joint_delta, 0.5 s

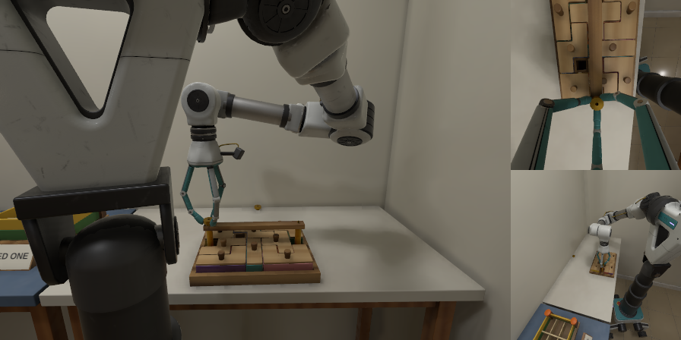R joints 44 51 -61 132 -117 101 119, 298 -141 110, 1 0 -100, -67 74 0, 20, tips 0 -15 198, 17 6 199, -12 10 199. Torso joints 500. Base. Camera -301 -80 382, 93 -29 -24, -30 -95 -1

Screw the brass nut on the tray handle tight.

R490498511500498507569510t500529488i457486480m532474482 B500500500
